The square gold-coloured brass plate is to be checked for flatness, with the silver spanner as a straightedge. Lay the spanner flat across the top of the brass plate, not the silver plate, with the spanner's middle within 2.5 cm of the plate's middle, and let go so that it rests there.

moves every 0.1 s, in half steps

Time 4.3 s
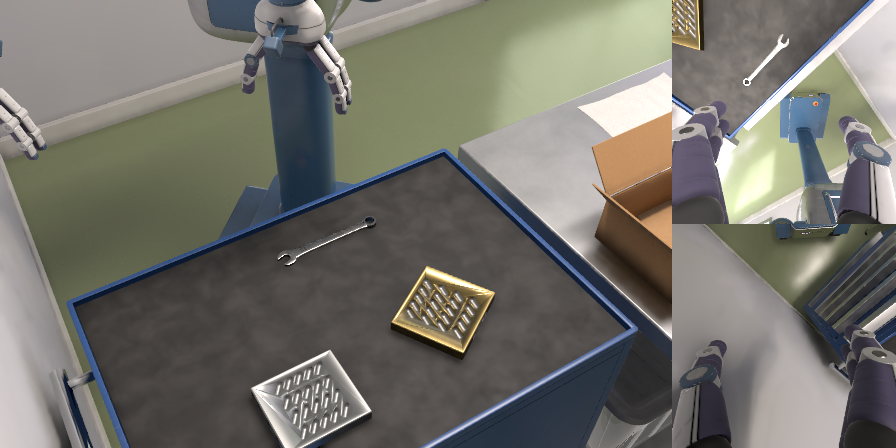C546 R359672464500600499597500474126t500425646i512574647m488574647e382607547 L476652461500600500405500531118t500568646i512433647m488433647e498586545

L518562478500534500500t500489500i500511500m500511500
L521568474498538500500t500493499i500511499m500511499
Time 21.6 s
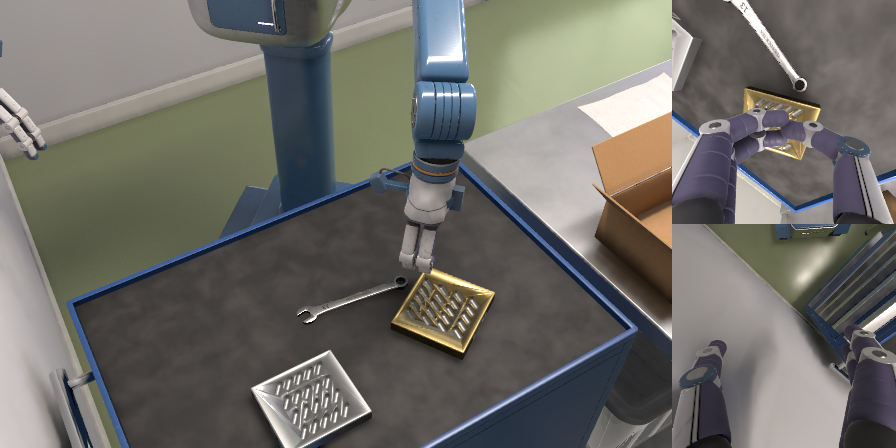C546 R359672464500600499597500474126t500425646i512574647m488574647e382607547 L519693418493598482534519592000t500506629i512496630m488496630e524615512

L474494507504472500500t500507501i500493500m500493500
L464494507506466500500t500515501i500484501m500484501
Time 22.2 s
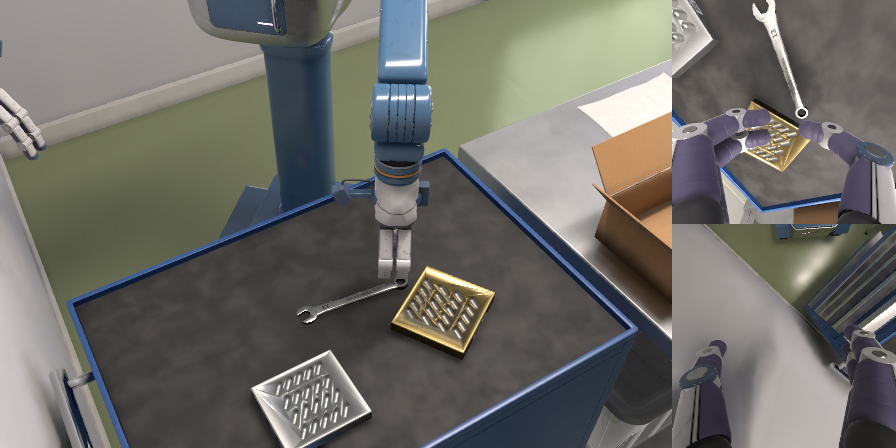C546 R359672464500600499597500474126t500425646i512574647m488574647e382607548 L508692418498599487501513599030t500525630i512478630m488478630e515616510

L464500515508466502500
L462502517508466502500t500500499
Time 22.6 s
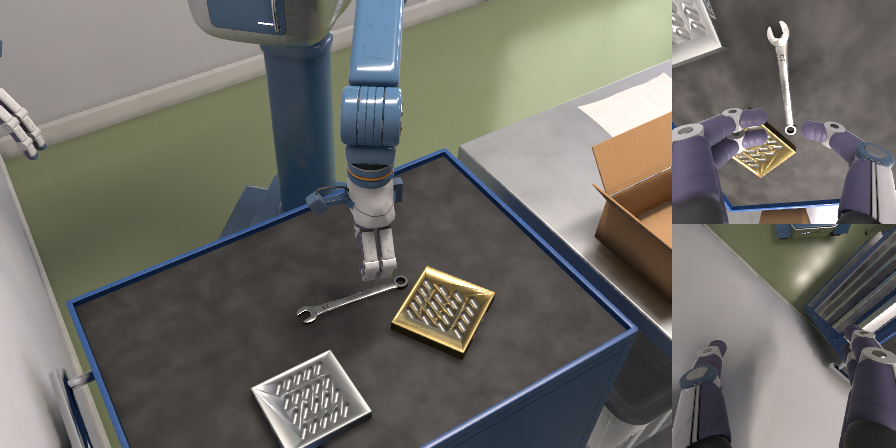C546 R359672464500600499597500474126t500425646i512574647m488574647e382607548 L500691418499600492477508597033t500526630i512476630m488476630e508619507

L470510523510470502500
L482512524508482502500
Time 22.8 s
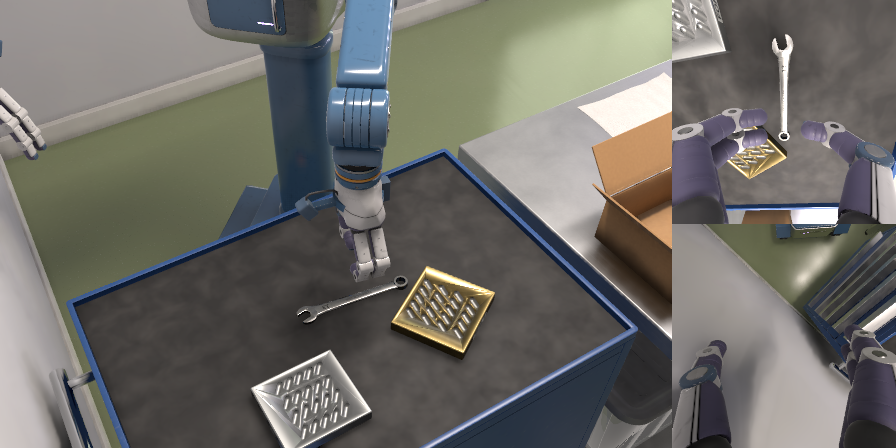C546 R359672464500600499597500474126t500425646i512574647m488574647e382607548 L496690418499600494466505594033t500526630i512476630m488476630e506621506

L495514526506494500500
hold
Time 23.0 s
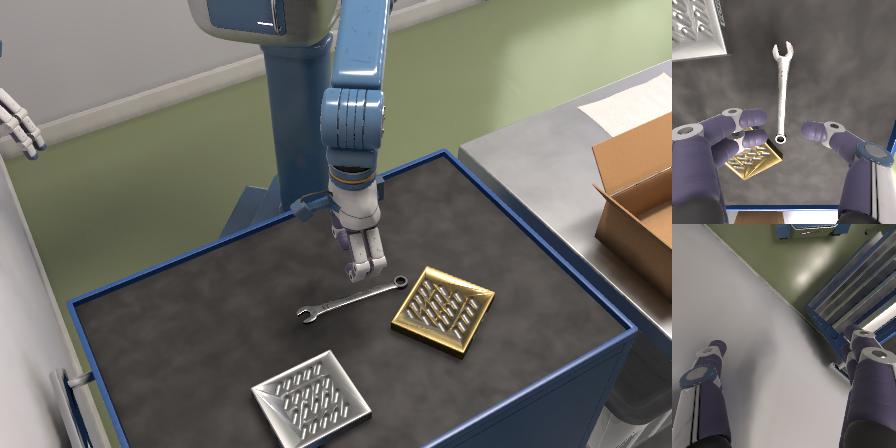C546 R359672464500600499597500474126t500425646i512574647m488574647e382607548 L495690418499600494463505593033t500526630i512476630m488476630e505622506

hold
hold
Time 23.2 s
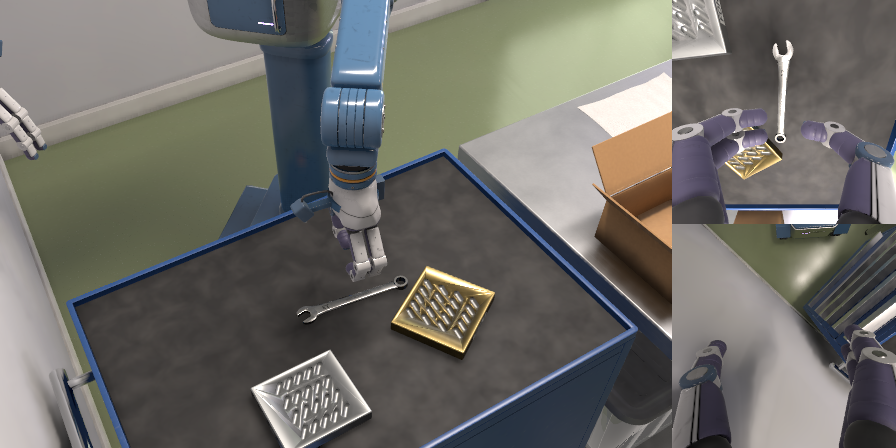C546 R359672464500600499597500474126t500425646i512574647m488574647e382607548 L495690418499600494463505593033t500526630i512476630m488476630e505621506

hold
L504540520t500498499i500501500m500501500
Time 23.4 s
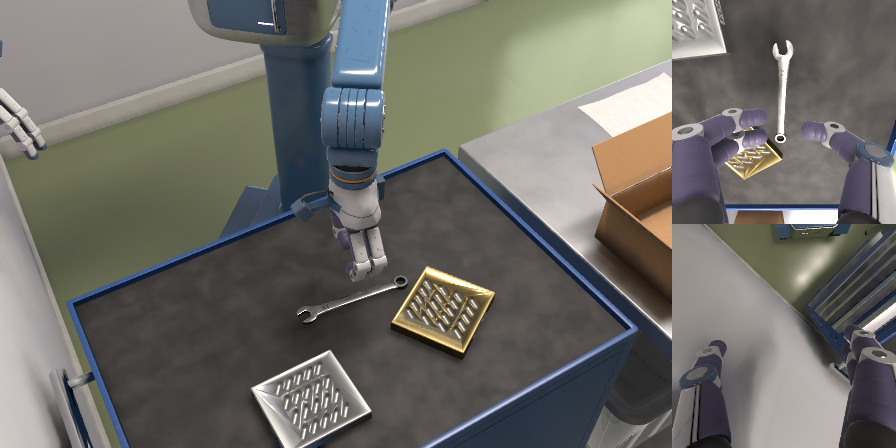C546 R359672464500600499597500474126t500425646i512574647m488574647e382607547 L495690418499600494463505593033t500526630i512476630m488476630e505621506

L504564516502498498500t500496498i500503499m500503499
L504586514t500498500i500501500m500501500
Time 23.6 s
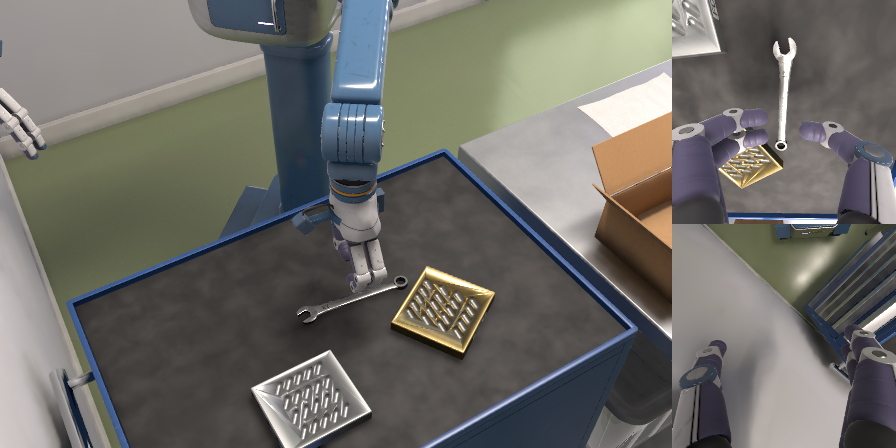C546 R359672464500600499597500474126t500425646i512574647m488574647e382607547 L496697417499600494463506593029t500523629i512477630m488477630e505624505

L504588514502498498500t500496499i500503499m500503499
L504578518502498500500t500499501i500501501m500501501
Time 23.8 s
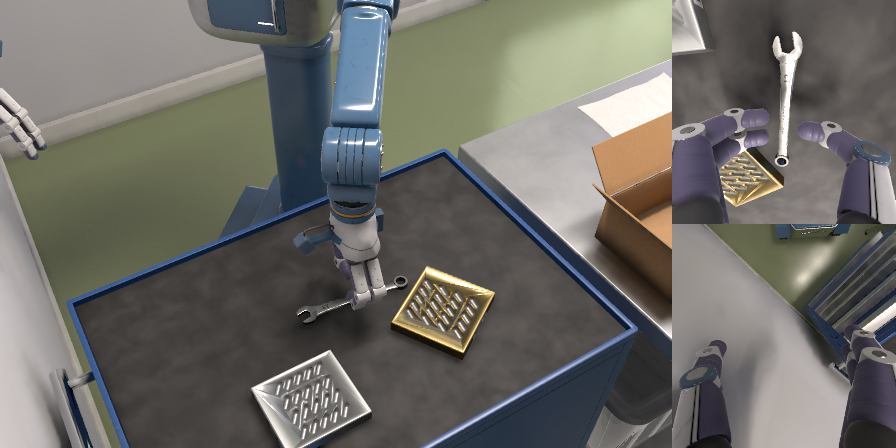C546 R359672464500600499597500474126t500425646i512574647m488574647e382607548 L496705416500600494462506592027t500522629i512478630m488478630e504627503

L504556520502498500500t500499500i500502500m500502500
L504542522t500502501i500499501m500500501
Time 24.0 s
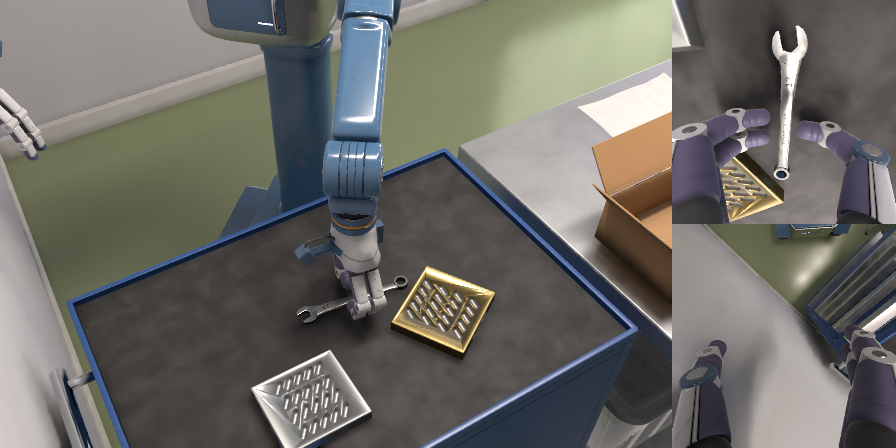C546 R359672464500600499597500474126t500425646i512574647m488574647e382607548 L496710415500600493461506592026t500522629i512479630m488479630e505629503

L504534524t500501500i500500501
L503526526
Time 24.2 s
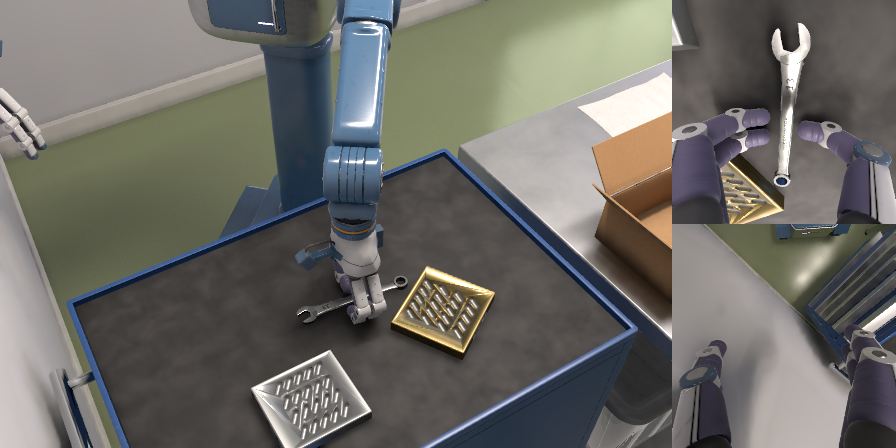C546 R359671464500600499597500474126t500425646i512574647m488574647e382607548 L496711415499600493462507592027t500522628i512478631m488478631e504630502

Lt500500501
hold
Li500500499
R504502508 Lt500497502i500506499m500505500
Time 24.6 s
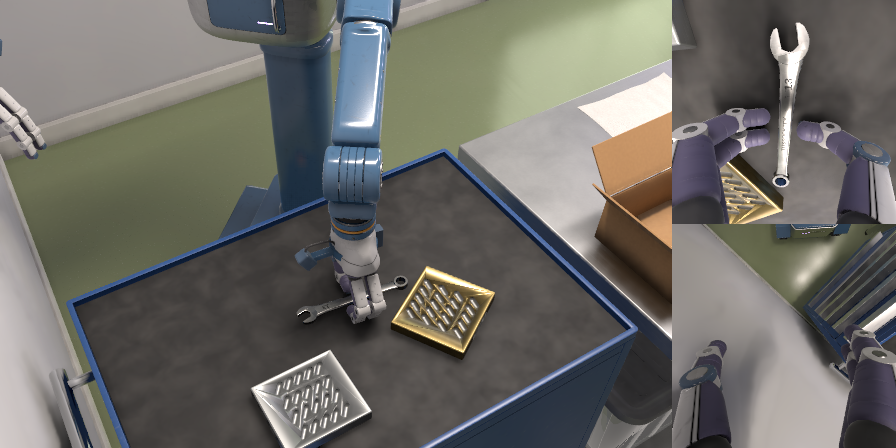C546 R359671464500600499597500474126t500425646i512574647m488574647e382607547 L496711415500600493461507592026t500521628i512478631m488478631e504630502

hold
Lm500505500
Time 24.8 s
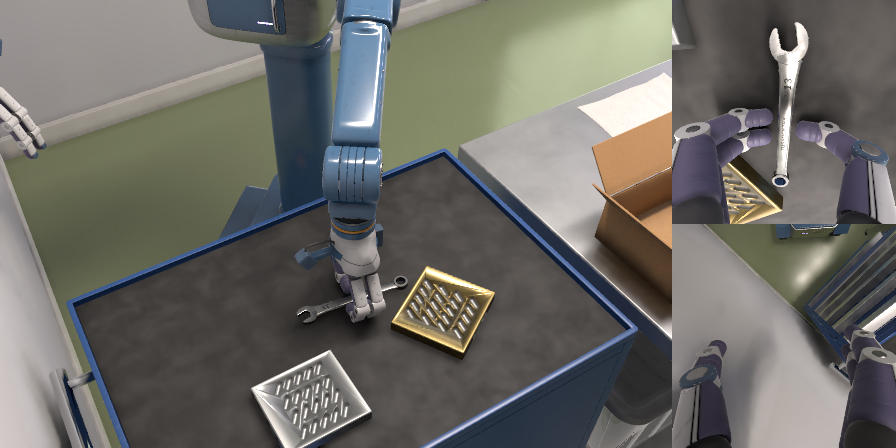C546 R359671464500600499597500474126t500425646i512574647m488574647e382607547 L495711416499600493461506592021t500519628i512482630m488481631e504630502

Lt500498501i500505500m500505500
Lt500498501i500505500m500505500
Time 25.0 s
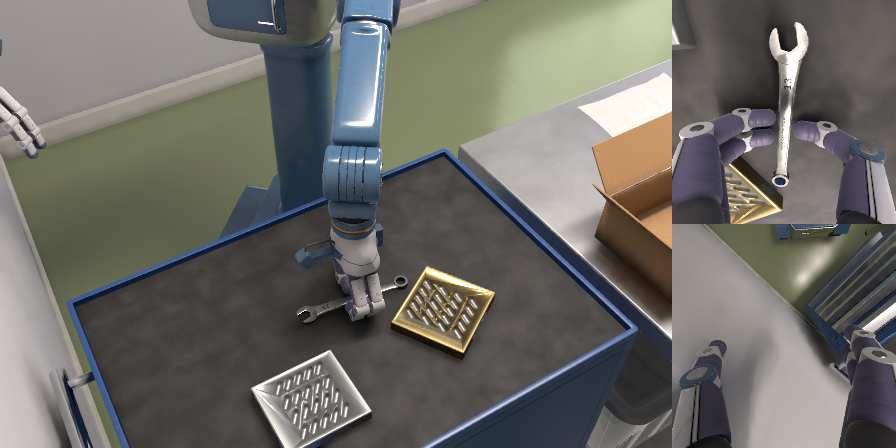C546 R359671464500600499597500474126t500425646i512574647m488574647e382607547 L496711416499600493461506592017t500518629i512484630m488484631e504630502

Lt500498501i500505500m500505500
Lt500497501i500505500m500505500
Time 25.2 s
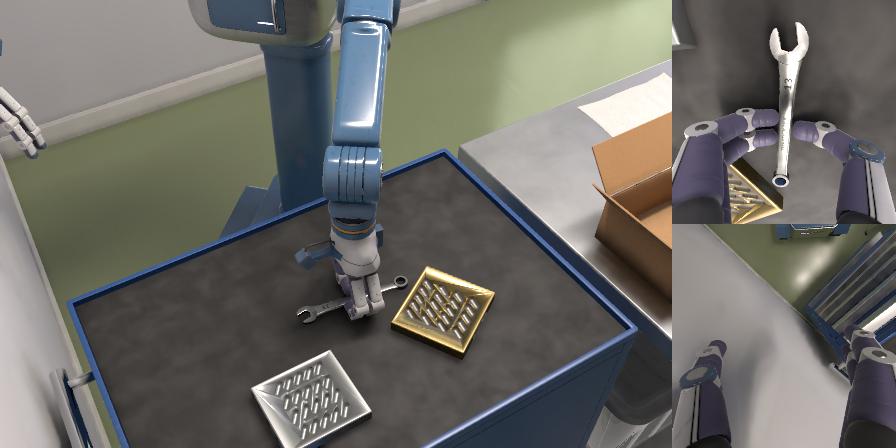C546 R359671464500600499597500474126t500425646i512574647m488574647e382607547 L496711416499600493462507592013t500517628i512488630m488487631e504630502

Lt500497501i500505500m500505500
Lt500499501i500502500m500505500
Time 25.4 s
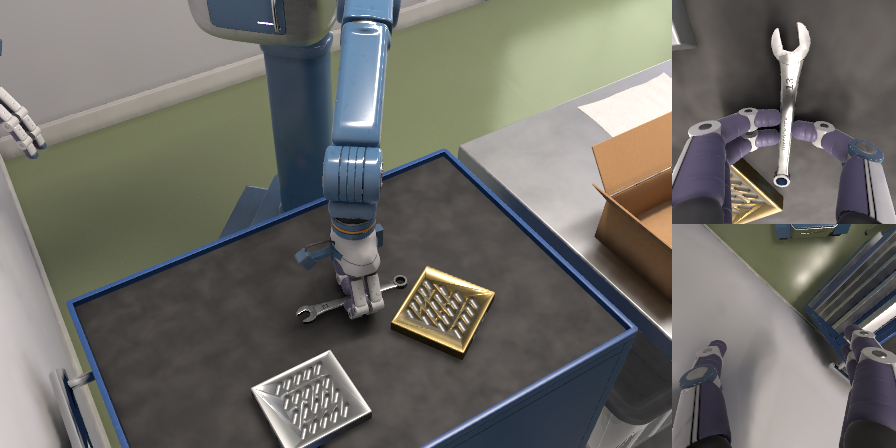C546 R359671464500600499597500474126t500425646i512574647m488574647e382607547 L496711415499600493462507592009t500516629i512490631m488489631e504630502

Li500501499m500501499
Lt500498499i500502498m500502498
Lm500501498
Lt500497499i500503499m500503499
hold
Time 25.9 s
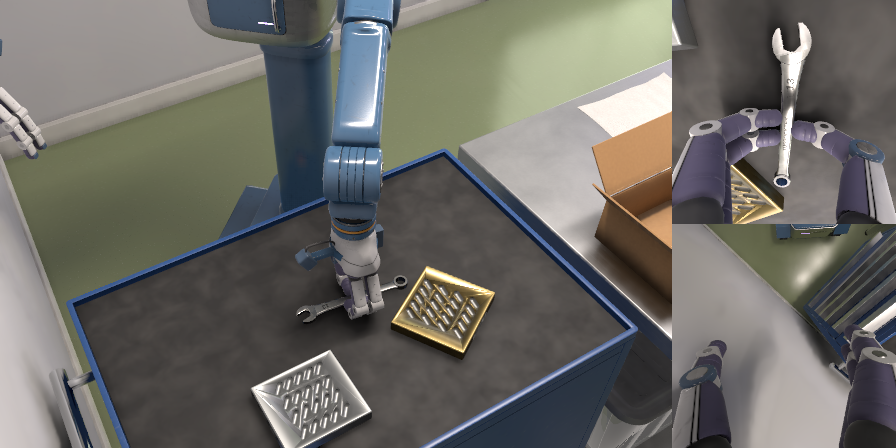C546 R359671464500600499597500474126t500425646i512574647m488574647e382607547 L496711415499600492461507592009t500516628i512490630m488490630e504630502

hold
L503508526
L503498526
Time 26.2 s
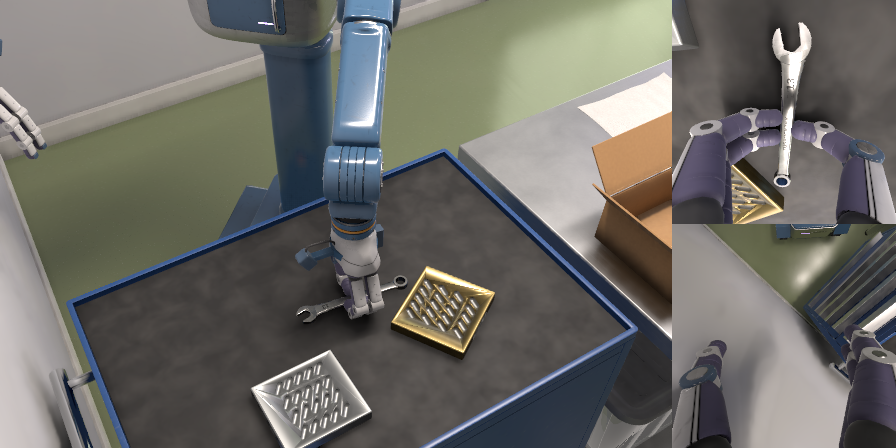C546 R359671464500600499597500474126t500425646i512574647m488574647e382607547 L496711415499600492461507592008t500516629i512491630m488490631e504630502

L505482526504504498500
L507466528504508498500t500496499i500504499m500503499
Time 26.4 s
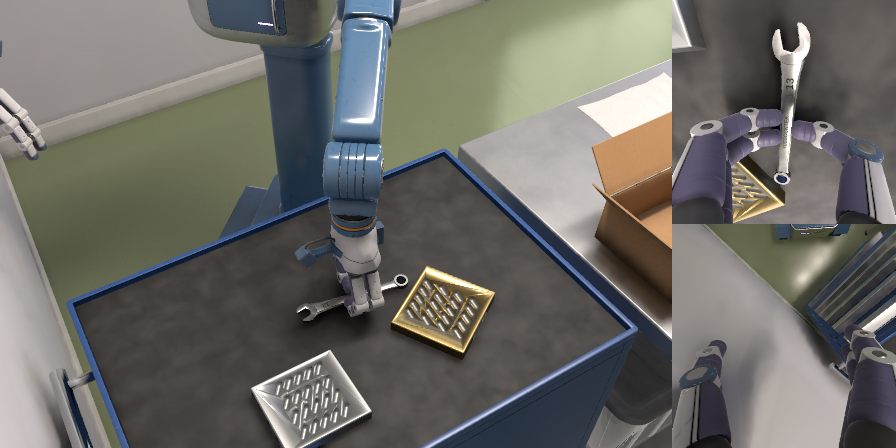C546 R359672464500600499597500474126t500425646i512574647m488574647e382607547 L496708415500600492462507592008t500515629i512491631m488491631e505629503

L511458528500518498500t500495498i500504498
L518462524498528498500i500505498m500504498
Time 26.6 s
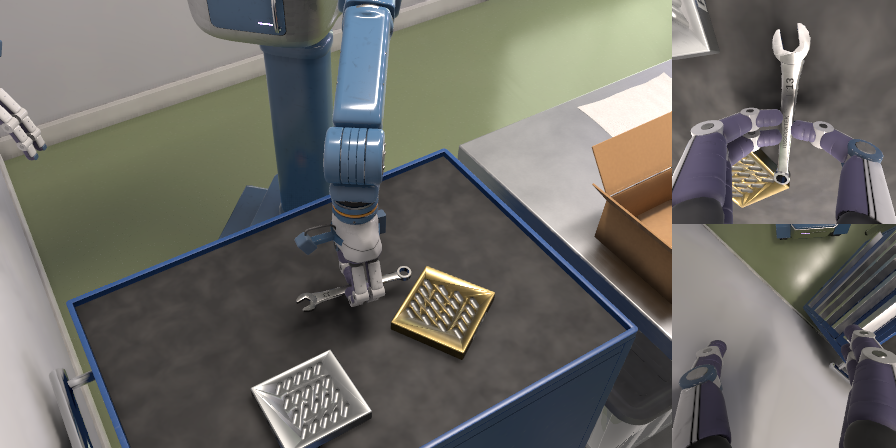C546 R359671464500600499597500474126t500425646i512574647m488574647e382607547 L497702415500600491468509594007t500515629i512491631m488490631e505625504

L528468521498534496500t500494497i500506497m500505497
L538474515498536496500t500493497m500506497
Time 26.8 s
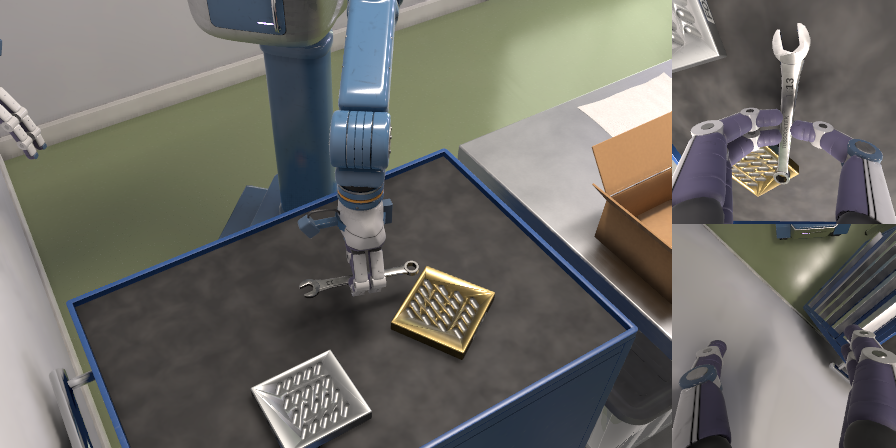C546 R359671464500600499597500474126t500425646i512574647m488574647e382607547 L499698415500599488479511597007t500515629i512491631m488491631e507622506

L546482513496536498500
L550490511494536498500t500492496i500507496
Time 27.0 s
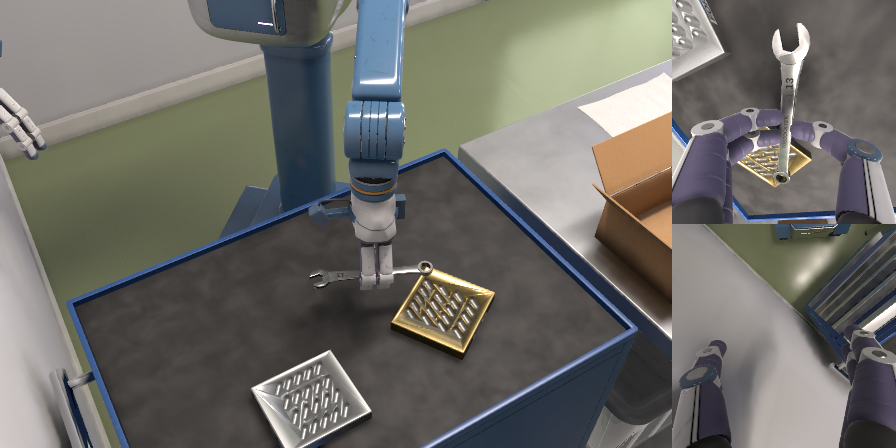C546 R359672464500600499597500474126t500425646i512574647m488574647e382607547 L503695414499599486493514599007t500515629i512490631m488490631e510620507

L554496509494534498500
L554498505494534498500t500492495i500508495m500507496
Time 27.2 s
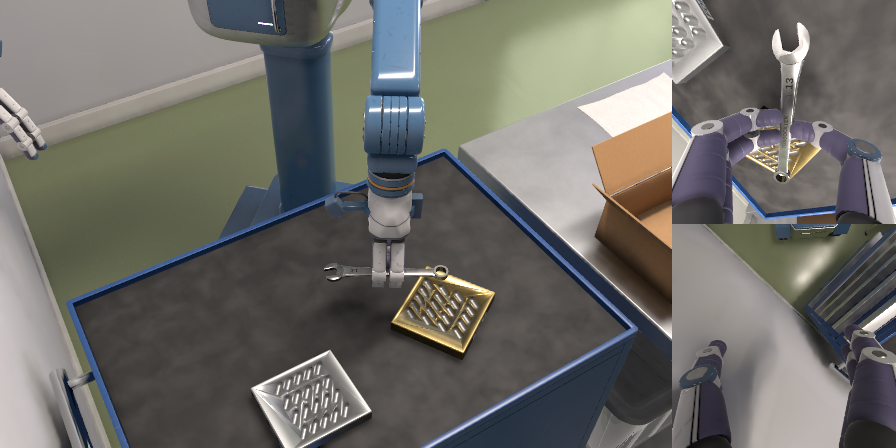C546 R359671464500600499597500474126t500425646i512574647m488574647e382607547 L508694414497599484505516599007t500515629i512490631m488490631e514619508

L554498503494534500500
L556500503492534500500
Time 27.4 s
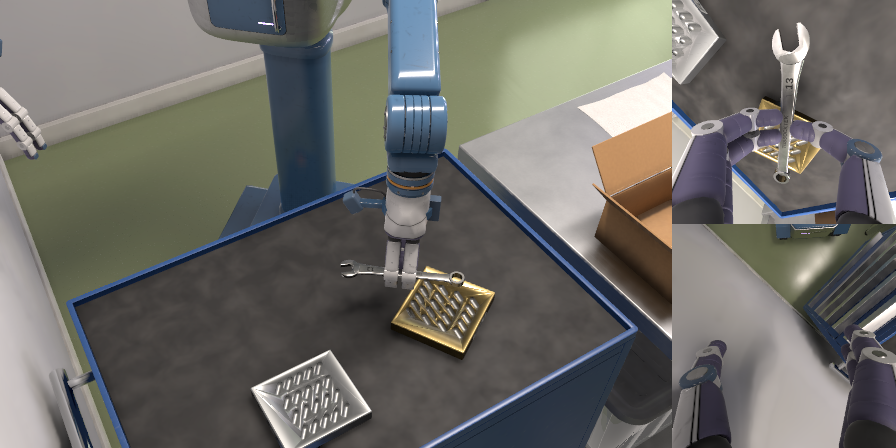C546 R359671464500600499597500474126t500425646i512574647m488574647e382607547 L513694413495598482518519597007t500515629i512490631m488490631e518620508

L556500503492534500500
L554498505492534500500
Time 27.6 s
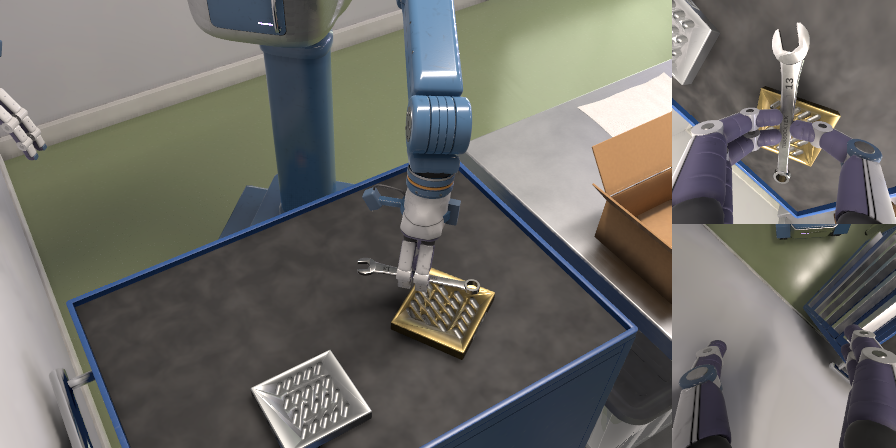C546 R359671464500600499597500474126t500425646i512574647m488574647e382607547 L519694412492598480530522593007t500515629i512490631m488490631e522621508

L552496505494532500500
L544498507494528500500
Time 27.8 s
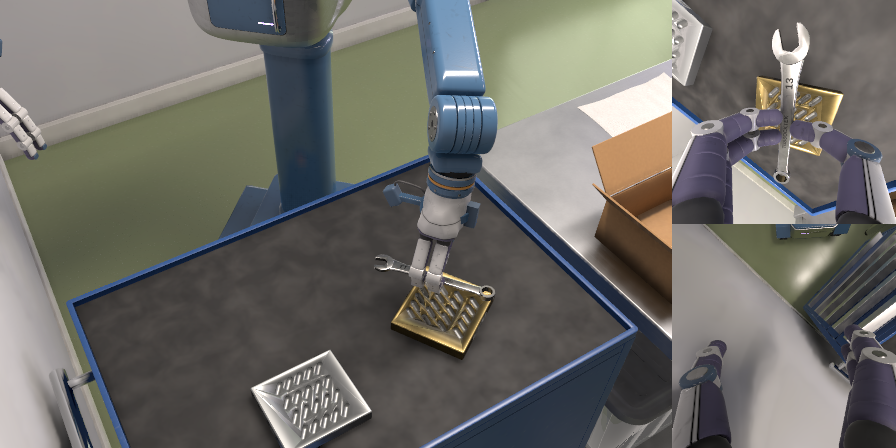C546 R359671464500600499597500474126t500425646i512574647m488574647e382607547 L524693411489597478541524588007t500515629i512490631m488490631e525623508

L528500509496516500500
L512498512498506500500
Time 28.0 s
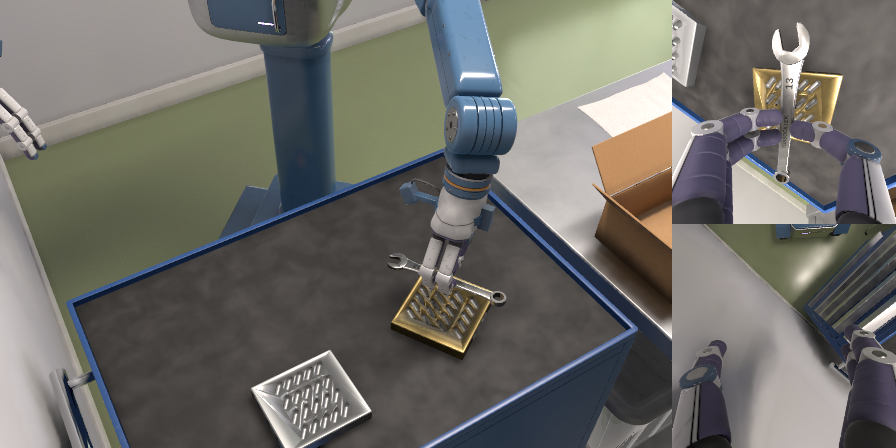C546 R359671464500600499597500474126t500425646i512574647m488574647e382607547 L527694410487597478547526584007t500515629i512490631m488490631e527624508

hold
hold
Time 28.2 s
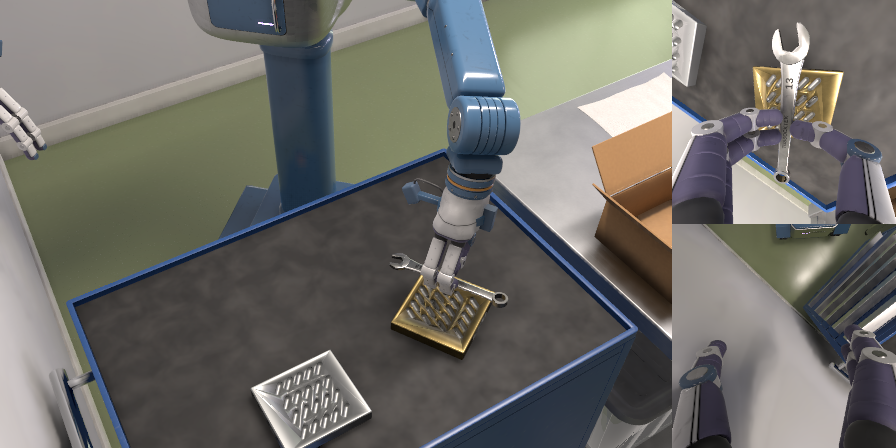C546 R359671464500600499597500474126t500425646i512574647m488574647e382607547 L527693410487597478548526584007t500515629i512490631m488490631e527624508

hold
L502502516
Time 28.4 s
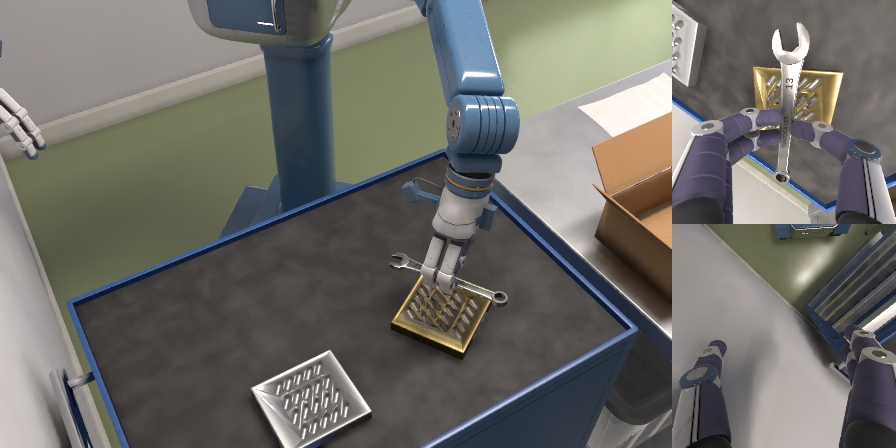C546 R359671464500600499597500474126t500425646i512574647m488574647e382607547 L527693410487597477548526584007t500515629i512490631m488490631e527624508

L500504516
hold
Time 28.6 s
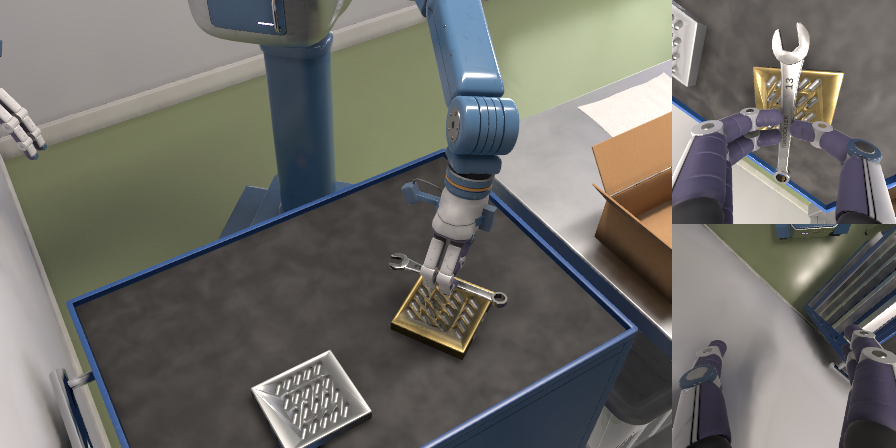C546 R359671464500600499597500474126t500425646i512574647m488574647e382607547 L527694410487597478548526584007t500515629i512490631m488490631e527624508

hold
L502502518
